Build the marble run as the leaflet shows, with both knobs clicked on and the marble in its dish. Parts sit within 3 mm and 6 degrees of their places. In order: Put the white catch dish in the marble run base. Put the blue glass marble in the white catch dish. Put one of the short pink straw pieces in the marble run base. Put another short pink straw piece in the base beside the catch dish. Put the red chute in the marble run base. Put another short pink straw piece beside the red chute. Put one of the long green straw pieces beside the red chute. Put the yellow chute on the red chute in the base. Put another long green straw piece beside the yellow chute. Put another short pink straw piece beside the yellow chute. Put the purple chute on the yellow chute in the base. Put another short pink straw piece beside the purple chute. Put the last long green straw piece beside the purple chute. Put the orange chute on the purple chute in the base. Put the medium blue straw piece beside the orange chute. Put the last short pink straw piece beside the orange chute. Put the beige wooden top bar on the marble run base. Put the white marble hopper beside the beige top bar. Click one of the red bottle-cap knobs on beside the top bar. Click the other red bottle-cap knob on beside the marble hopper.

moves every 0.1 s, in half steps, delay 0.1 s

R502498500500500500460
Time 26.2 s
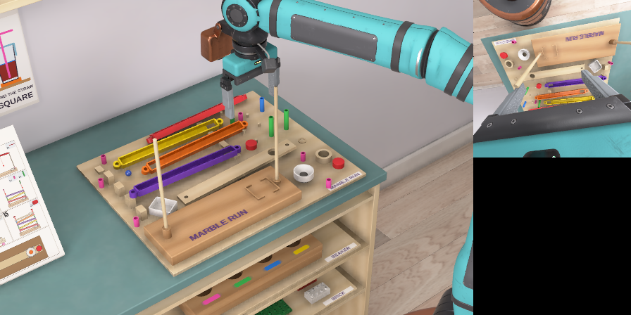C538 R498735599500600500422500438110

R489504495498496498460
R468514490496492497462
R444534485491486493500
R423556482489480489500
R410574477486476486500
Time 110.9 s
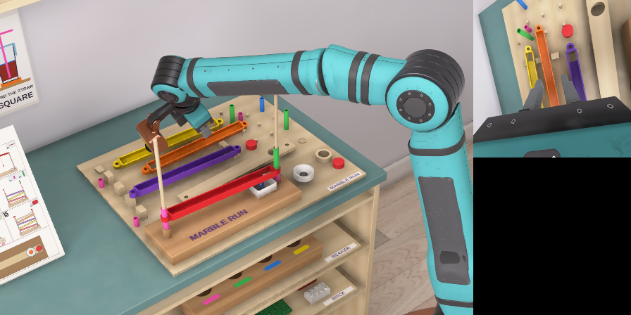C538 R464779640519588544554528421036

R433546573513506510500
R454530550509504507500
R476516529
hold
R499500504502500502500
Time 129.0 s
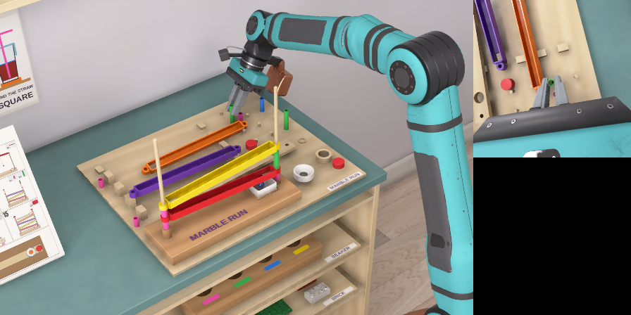C538 R485789670459587474446500584011

R499458494500500500497
R495452476500500500497
R488456455500500500504
R480454428500498500500
R474442409
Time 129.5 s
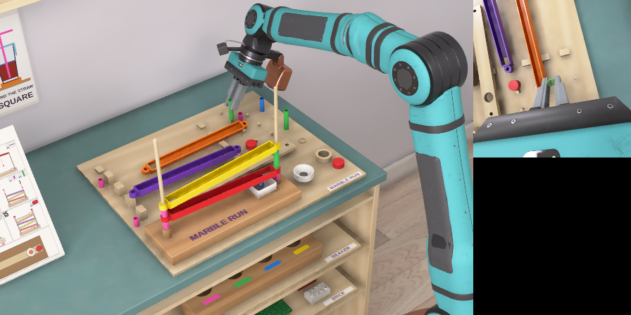C538 R484783667459587474446500584011

R470430395500496500500
R467420387
R469418383
R469416383500496500500
R467416383
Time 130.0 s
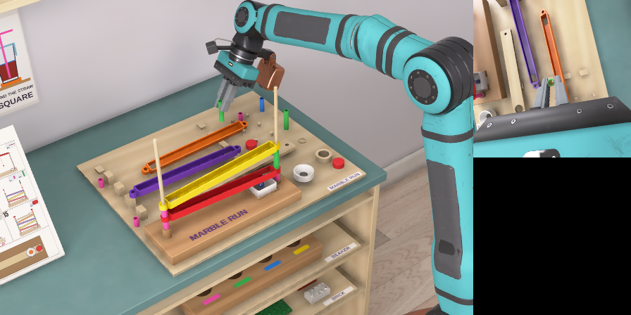C538 R478770648460588474445500583011

R467416383
R467416383498496502500
R468416381498496502500
R468414381
R467414383498496500500
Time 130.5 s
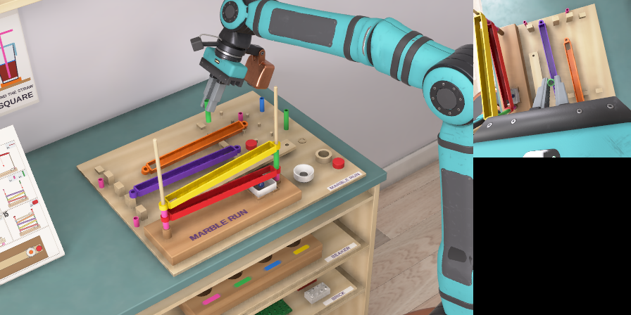C538 R471753623460588473443500582011

R467414383498496500500
R467416383
R469416383500496500500
R469414383500496502500
R469414383
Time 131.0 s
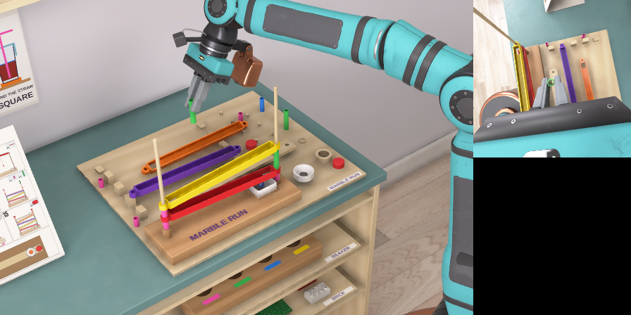C538 R464737600461588472441500581011

R469414383498496502500
R469414383498496500500
R467416383498494500500
R469420385
R469428389
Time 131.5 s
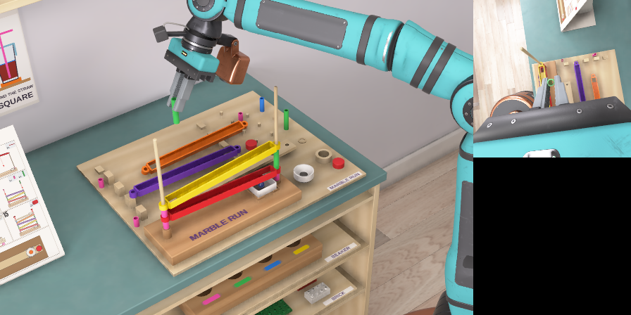C538 R457721578462588471439500579011

R473448403
R480466422498498502500
R487482449
hold
R501496490500498500500
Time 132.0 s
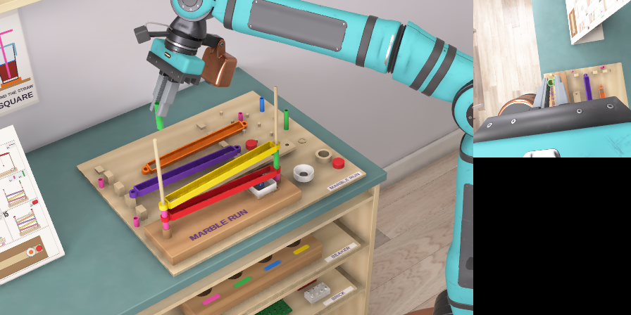C538 R452713561462587470438500579011

hold
hold
hold
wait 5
R506496501
hold
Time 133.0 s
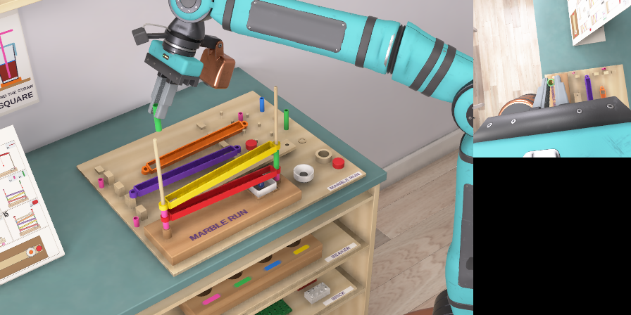C538 R451713561462587470437500578011

hold
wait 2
R497504496
R493510493502500502500
R489514489
R489514489504500501500
